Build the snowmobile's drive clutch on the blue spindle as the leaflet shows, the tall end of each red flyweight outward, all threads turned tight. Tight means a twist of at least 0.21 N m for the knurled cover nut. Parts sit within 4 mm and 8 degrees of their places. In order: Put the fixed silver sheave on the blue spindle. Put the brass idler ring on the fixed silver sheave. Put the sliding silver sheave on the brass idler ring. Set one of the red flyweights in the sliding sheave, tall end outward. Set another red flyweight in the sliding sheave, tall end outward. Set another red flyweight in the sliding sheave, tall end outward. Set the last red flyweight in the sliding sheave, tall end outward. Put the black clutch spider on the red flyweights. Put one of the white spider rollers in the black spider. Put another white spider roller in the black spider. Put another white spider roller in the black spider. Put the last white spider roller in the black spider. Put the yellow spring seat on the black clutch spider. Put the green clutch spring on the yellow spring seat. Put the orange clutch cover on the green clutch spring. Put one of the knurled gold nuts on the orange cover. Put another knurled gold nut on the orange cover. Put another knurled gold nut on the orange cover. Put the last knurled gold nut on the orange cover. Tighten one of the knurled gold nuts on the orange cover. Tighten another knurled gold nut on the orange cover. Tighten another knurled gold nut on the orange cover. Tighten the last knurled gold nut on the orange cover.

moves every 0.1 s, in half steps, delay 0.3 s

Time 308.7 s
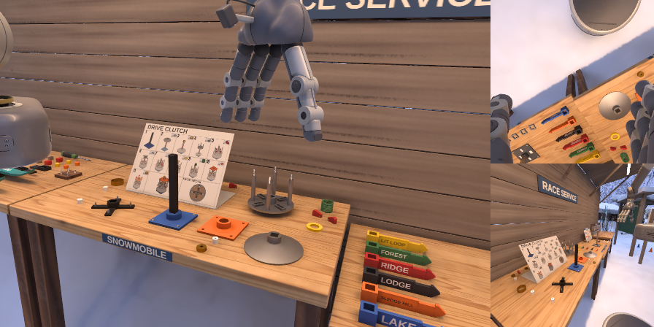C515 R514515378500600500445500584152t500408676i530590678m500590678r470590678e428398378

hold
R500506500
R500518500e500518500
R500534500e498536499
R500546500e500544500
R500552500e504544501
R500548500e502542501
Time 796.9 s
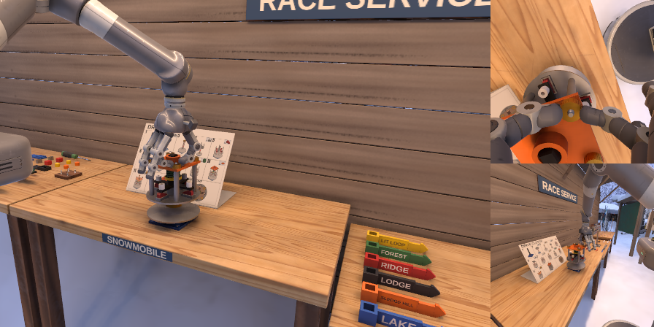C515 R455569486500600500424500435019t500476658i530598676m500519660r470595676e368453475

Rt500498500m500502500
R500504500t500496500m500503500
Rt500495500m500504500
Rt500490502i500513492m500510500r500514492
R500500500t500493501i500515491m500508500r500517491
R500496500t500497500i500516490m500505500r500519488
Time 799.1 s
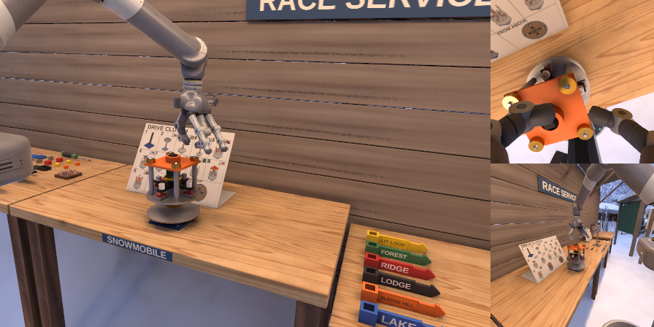C515 R465558506499600500579501438039t500468658i530624657m500530660r470625657e390442463

R502522501502490501500
hold
hold
hold
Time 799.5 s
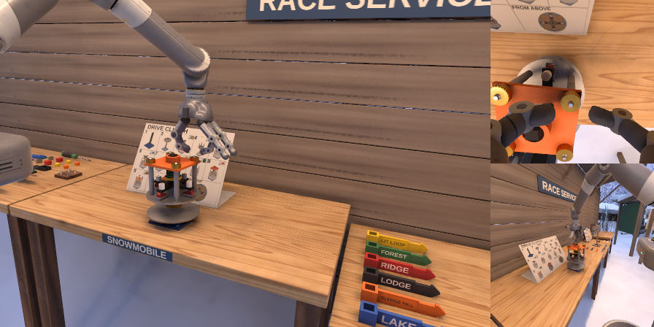C515 R466565508499600500593501462039t500468658i530624657m500530660r470625657e394444464

R499510502t500505500m500495500
R499520502
R499522502t500505500m500495500
R500516500t500503500m500495500
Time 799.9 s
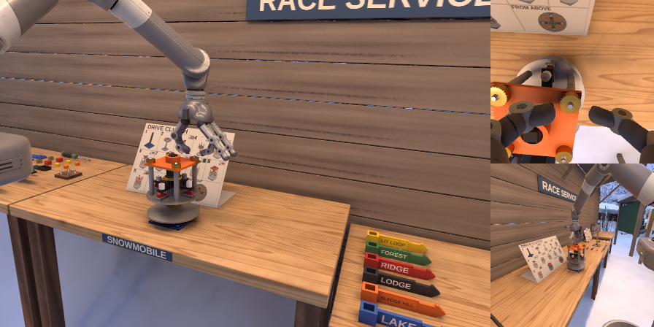C515 R466566508500600500593500462034t500470658i530624657m500528660r470625657e394445465

R500508500t500503500m500495500
Rt500503500m500495500
Rt500503500m500495500
Rt500499499m500499499
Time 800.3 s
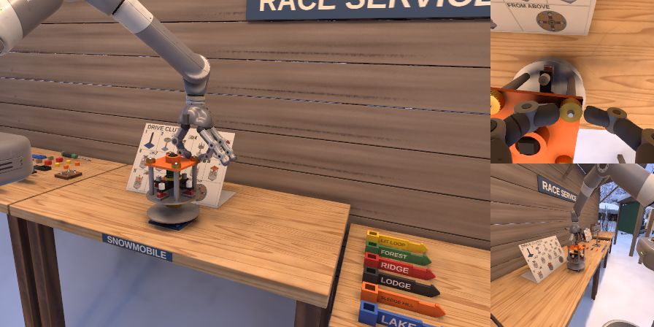C515 R466569508500600500592501462025t500474658i530624657m500522660r470625657e395446466

Rt500503497i500497503m500492495r500497503
Rt500508495i500493506m500485491r500493506
Rt500512494i500493506m500480489r500493506
Ri500492506m500482491r500492506
Rt500512495i500492506m500481491r500492506
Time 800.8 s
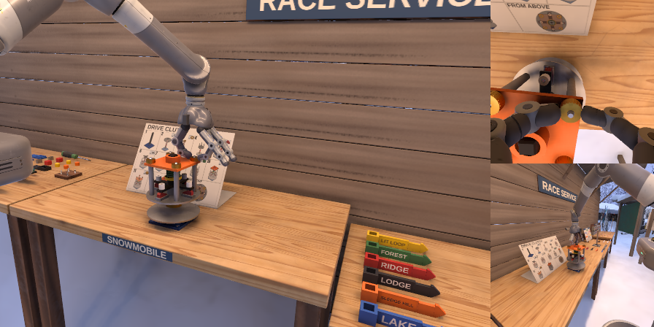C515 R466569508500600500592500462020t500475657i530622660m500518659r470622659e395446466

Rt500513495i500492506m500480490r500492506
Rt500513494i500492505r500492505
R500500500500502500500i500492505r500492505
R500500500500512500500i500492505r500492505
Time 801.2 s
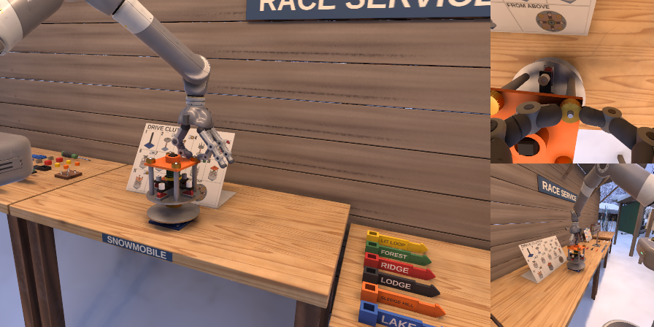C515 R466569508500600500593501462019t500476657i530613666m500518659r470613666e395446466

R500500500500524500500i500492505r500492505
R500502500500532500500
R500502500500538500500
R498500499500538500500
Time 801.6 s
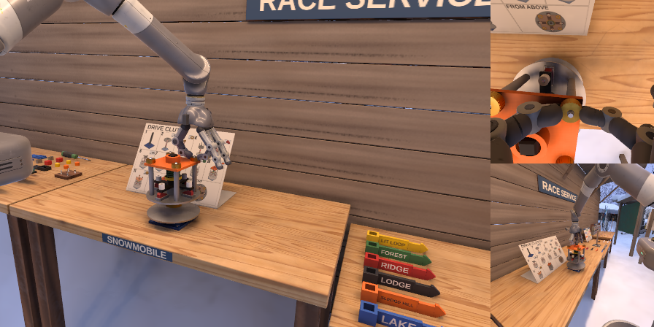C515 R466569509500600500590500456019t500476658i530603672m500519660r470604672e394447466

R500502500500532500500
R500502500500520500500
hold
hold
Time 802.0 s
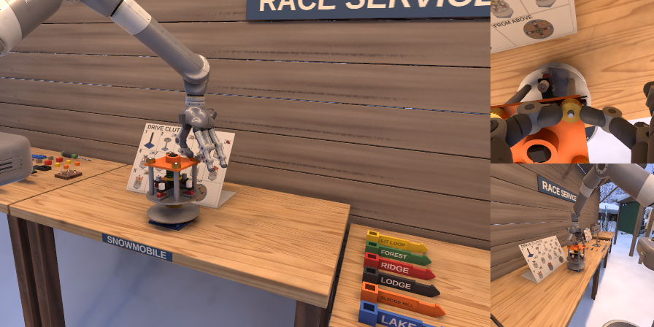C515 R466569508500600500576501435019t500476658i530599675m500519660r470599675e392448468

R500502500498516499500
R500502500498528499500
R500502500500520500500i500500499m500478488
hold
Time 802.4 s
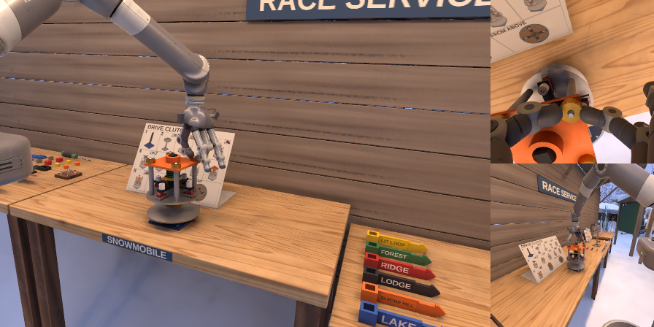C515 R466569508500600500571500430019t500476658i530599675m500519660r470599675e391448469

R499504497500504500500t500512494i500499500m500478487
Ri500496501
R499504497500504500500
R499504497500514500500
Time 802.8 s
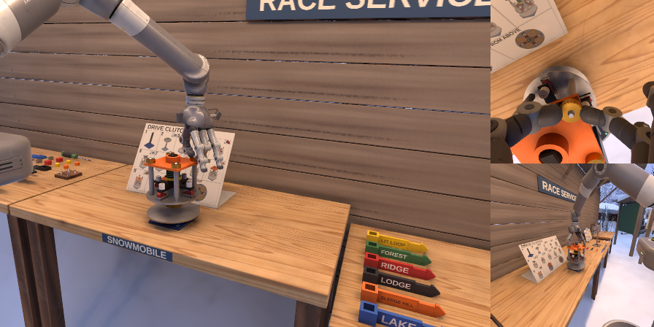C515 R466569509500600500564500423020t500476658i530598675m500519661r470599675e390449469

R499504497500522500500
R499504497498516499500
R499504497498508499500
hold
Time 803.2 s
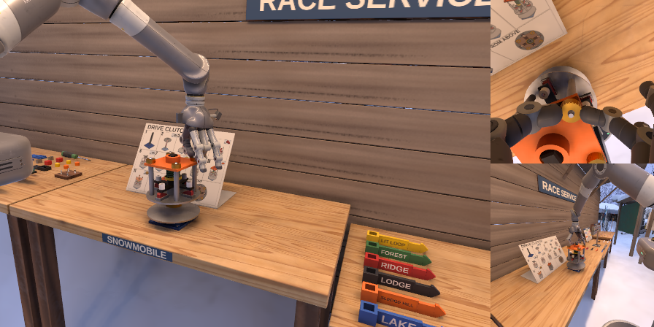C515 R466569509500600501559501419020t500476658i530594676m500519661r470599675e390449470

hold
R499504497500514500500
R497504497500524500500
R497504497500518500500
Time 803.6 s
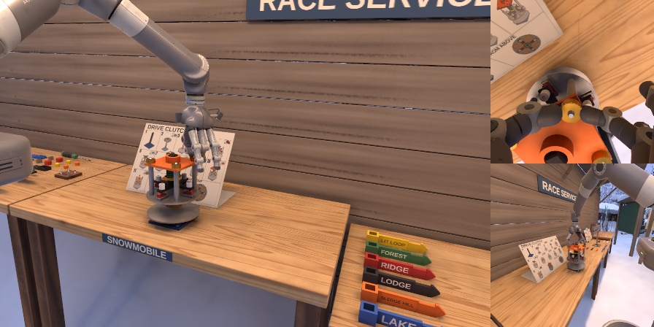C515 R466569509500600500555500416020t500476658i530594676m500519661r470599675e389450470

hold
hold
R498506499498512499500
R498506499498522499500
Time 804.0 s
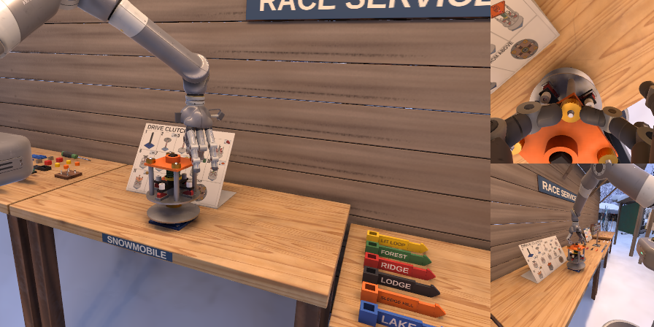C515 R466569508500600501545501411020t500476658i530594676m500519660r470599675e389450471

R498504499500516500500
hold
hold
R500504500500510500500
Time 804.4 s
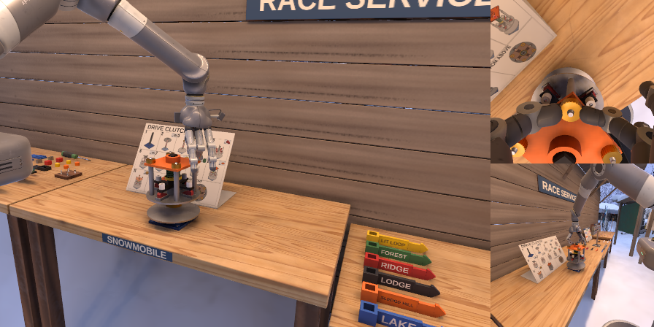C515 R466569508500600500537500407019t500476658i530594676m500519660r470599675e387451472

R500504500500520500500
hold
hold
hold
